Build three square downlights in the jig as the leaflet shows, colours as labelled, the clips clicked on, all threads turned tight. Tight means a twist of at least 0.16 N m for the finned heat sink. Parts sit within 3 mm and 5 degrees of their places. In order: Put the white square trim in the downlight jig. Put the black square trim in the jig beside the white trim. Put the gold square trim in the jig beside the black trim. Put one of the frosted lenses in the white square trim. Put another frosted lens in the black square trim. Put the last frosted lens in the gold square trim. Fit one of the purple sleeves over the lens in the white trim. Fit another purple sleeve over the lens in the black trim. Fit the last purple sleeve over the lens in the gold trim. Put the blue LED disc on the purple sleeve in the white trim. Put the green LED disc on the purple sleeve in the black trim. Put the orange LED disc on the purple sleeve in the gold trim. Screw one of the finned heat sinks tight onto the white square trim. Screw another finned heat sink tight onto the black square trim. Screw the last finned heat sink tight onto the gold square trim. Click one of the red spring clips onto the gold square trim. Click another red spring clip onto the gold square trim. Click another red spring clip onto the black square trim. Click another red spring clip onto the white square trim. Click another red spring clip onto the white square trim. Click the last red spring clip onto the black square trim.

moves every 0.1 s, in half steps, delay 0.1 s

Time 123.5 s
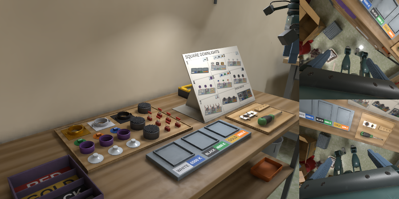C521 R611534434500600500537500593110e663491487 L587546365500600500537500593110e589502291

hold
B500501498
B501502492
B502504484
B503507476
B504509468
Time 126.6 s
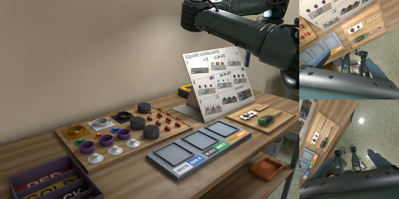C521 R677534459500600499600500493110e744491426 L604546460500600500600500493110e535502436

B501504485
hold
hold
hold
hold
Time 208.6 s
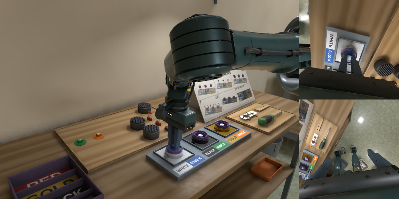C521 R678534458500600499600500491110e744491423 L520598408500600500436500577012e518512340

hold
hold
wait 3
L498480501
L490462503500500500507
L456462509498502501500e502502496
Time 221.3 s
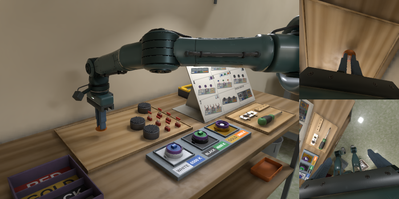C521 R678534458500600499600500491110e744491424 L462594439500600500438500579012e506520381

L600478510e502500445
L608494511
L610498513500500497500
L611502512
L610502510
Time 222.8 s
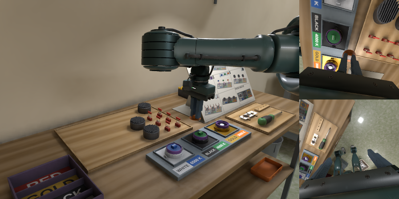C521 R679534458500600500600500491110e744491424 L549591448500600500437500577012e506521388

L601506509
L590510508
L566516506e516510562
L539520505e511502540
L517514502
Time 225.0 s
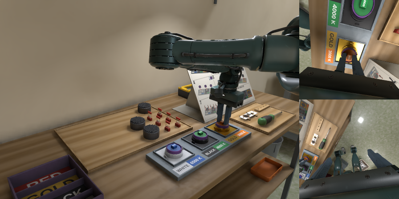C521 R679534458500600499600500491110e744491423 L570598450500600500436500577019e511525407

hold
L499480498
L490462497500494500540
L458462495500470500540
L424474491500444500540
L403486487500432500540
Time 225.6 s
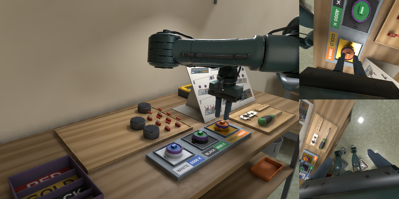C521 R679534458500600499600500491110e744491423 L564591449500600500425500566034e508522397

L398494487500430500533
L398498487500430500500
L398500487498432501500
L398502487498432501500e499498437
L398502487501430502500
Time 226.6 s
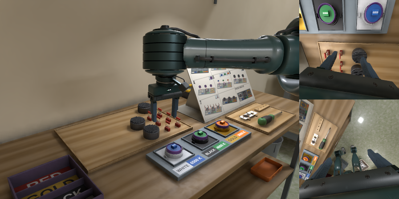C521 R678534458500600500600500491110e744491423 L510592441500600500417500444072e507519368

L469526496500456500500e498506501
L489518499498476501500e499502506
hold
hold
hold
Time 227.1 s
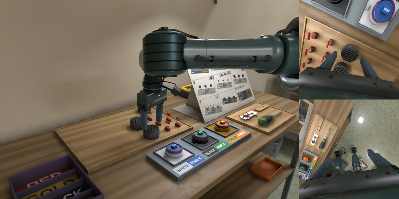C521 R678534458500600499600500491110e744491423 L504596440500600500436500424072e507519368

L497510500
L496520498
L498528497
L500532500501500502494
L500530500
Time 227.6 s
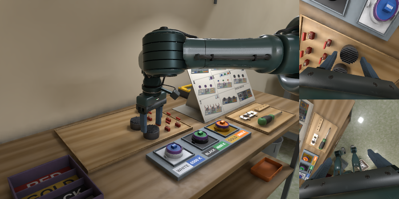C521 R678534458500600499600500491110e744491423 L503600440500600500435500424072e507519370

L499526498
L500514500
hold
hold
L500500500500500500488
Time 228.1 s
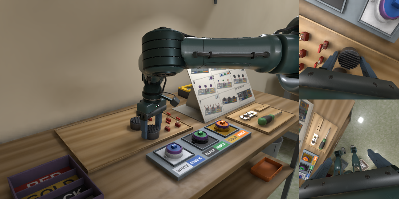C521 R679534458500600500600500491110e744491423 L503605440499600500435500424066e507519371

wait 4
L500500500500500500494
hold
hold
L500488500
L500474500
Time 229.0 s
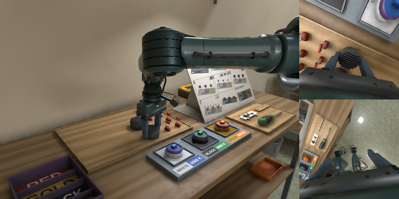C521 R678534458500600499600500491110e744491423 L503605440499600500435500424058e507519371

L500460500
L502448499500496500500
L505446491499474498500e503506472
L511452479500450497500
L520466464502438499500
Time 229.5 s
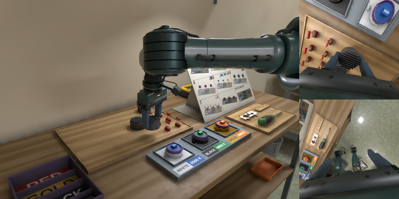C521 R678534458500600499600500491110e744491424 L504592438500600500446500416058e508519364

L526480452500436500500
L527490448499436498500
L527496448499436498500e517496451
L529498449499436498500e519496449
L530500448500434500500e521494450
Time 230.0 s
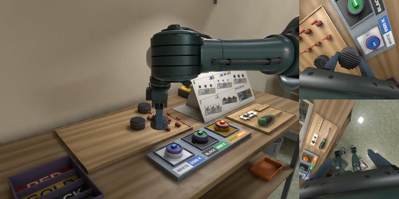C521 R678534458500600499600500491110e744491424 L511588425500600500503500400058e512517350

L529502446500434500500e524494450
L527506448499436498500e526500449
L526508452500436497500
L522512457499438498500
L516514469500448500500
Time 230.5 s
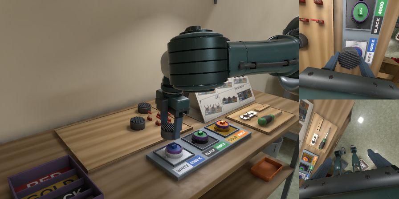C521 R679534458500600499600500491110e744491423 L518590411500600501560500420058e519516338

L510516484500460500500
L503510495499476498500
hold
L500500500500500500500
hold
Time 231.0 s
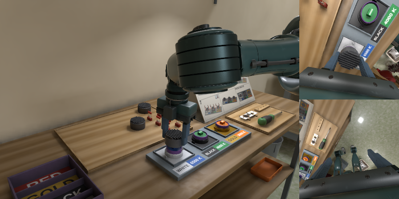C521 R678534458500600499600500491110e744491423 L520593408500600500578500438058e520515336

hold
L500506497
L500512497e500506500
L500522500e497510502
L500530500e495510507
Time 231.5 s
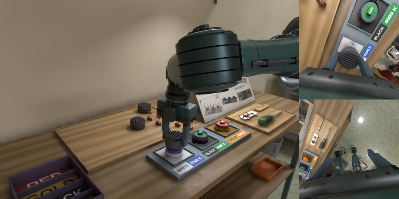C521 R678534458500600499600500491110e744491423 L520594408500600500578500437058e520516336

L500524500
L500514500
L500506500
hold
hold
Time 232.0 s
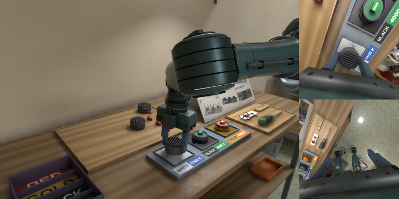C521 R679534458500600500600500491110e744491423 L520599408500600500578500437058e519517338

L500502500500544500500
L500502500500590500500e497486505
L500502500500608500500
L500502500500610500500e496484508
L500502500501610502500
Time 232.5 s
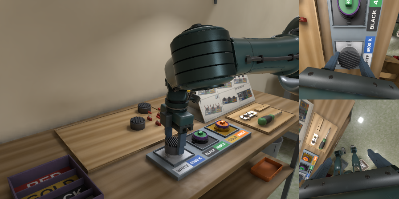C521 R678534458500600500600500491110e744491424 L520599408500600500526500403058e518514339

L500502500501610502500e498484507
L500502500501610502500e499490506
L500502500500610500500
L502502499500610500500e498486507
L502502499500610500500
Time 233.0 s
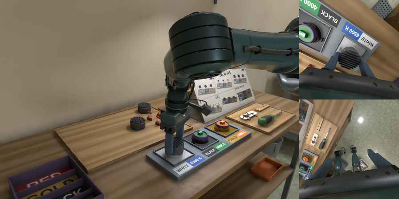C521 R679534458500600499600500491110e744491423 L520599408500600500431500428058e518510341

L502502499500612500500e498488507
L502502499500610500500
L502502499500610500500e498486507
L502502499500610500500
L502502499500610500500e499492506
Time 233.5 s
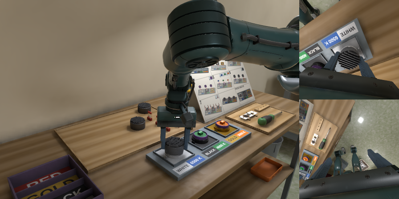C521 R678534458500600499600500491110e744491424 L520599408500600500403500523058e517506344

L502502499500610500500
L502502499501610502500
L502502499501610502500e499490506
L502502499500610500500
L500504500498610501500e496492508
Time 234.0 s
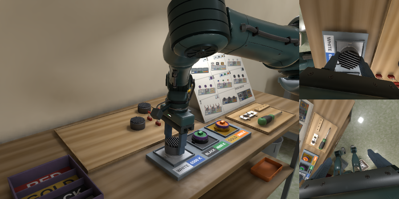C521 R679534458500600500600500491110e744491424 L520599408500600500469500595058e517503345

L500504500498610501500
L502502499500610500500e499492506
L502502499500610500500
L502502499500610500500e501492507
L502502499500610500500
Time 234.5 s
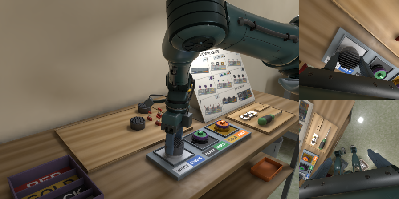C521 R678534458500600499600500491110e744491423 L520599408499600500566501575058e516500347

L502502499500604500500e499494506
L502502499500566500500
hold
hold
hold
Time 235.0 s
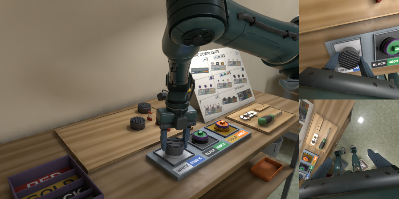C521 R678534458500600499600500491110e744491424 L520599408499600500597501525058e516499348

L500500500500500500500
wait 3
L500500500500500500510
L500500500500500500508
hold
hold
L500500500500482500500
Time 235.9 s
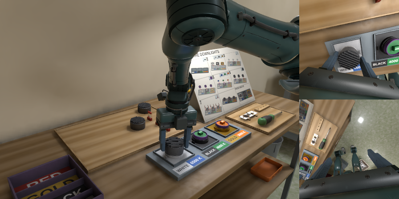C521 R679534458500600499600500491110e744491423 L520599408500600500597500524066e516499348

L502502499500440500500
L502502499500406500500e499510493
L500502500502392499500
L500500500502390499500
L500500500499390498500e501512494
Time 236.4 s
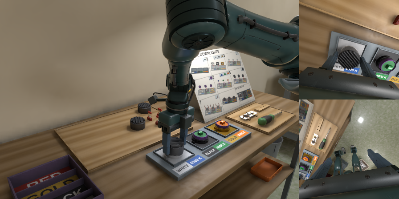C521 R678534458500600500600500491110e744491424 L520600408500600500558500582066e516501347

L500500500499392498500
L500500500500392500500e501512489
L500500500500390500500
L500500500500390500500e501512492
L500500500500390500500
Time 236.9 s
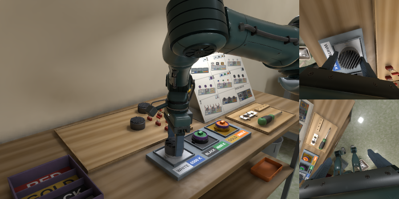C521 R678534458500600500600500491110e744491423 L520600408500600500460500592066e517504345

L500500500500392500500e501510489
L500500500500392500500
L500500500500390500500e501510492
L500500500500390500500
L500500500500390500500e503516490
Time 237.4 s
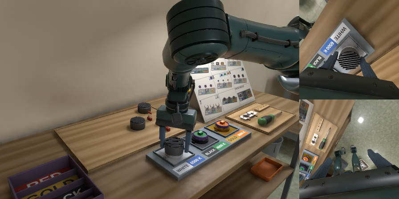C521 R678534458500600499600500491110e744490424 L520600408500600500401500514066e517507343

L500500500500392500500
L500500500500392500500e503516490
L500500500500390500500
L500500500500390500500e503516490
L500500500500392500500
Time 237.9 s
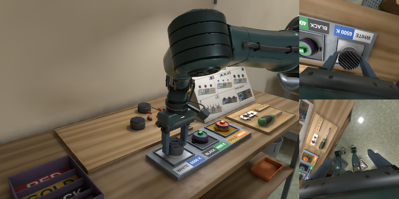C521 R679534458500600500600500491110e744491423 L520600408500600499437500423066e518511341

L498500501500392500500
L500500500500390500500e502514493
L500500500500390500500
L500500500500390500500e504522489
L500500500500392500500
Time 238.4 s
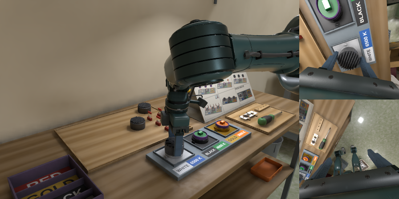C521 R678534458500600500600500491110e744491424 L520600408500600500533500406066e518515339

L501500502502408499500
L500500500500450500500
L500500500500484500500
L500500500
L500500500500500500488
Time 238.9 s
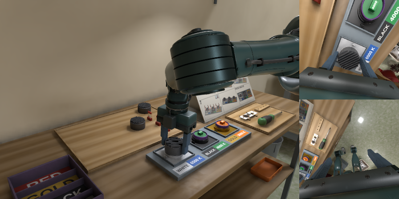C521 R679534458500600499600500491110e744491423 L520600408500600500577500436066e519517338

hold
hold
hold
L500500500500518500500e500500500
L500500500500560500493e500498500
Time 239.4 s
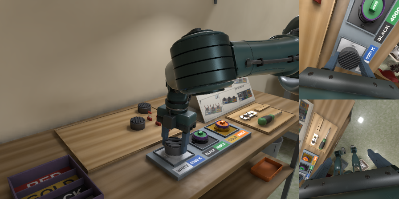C521 R678534458500600499600500491110e744491423 L520600408500600500576500435058e519517338

L500500500500596500504
L502500499500610500500
L502502499500610500500e496482508
L502502499500610500500
L502502499500612500500e498490507
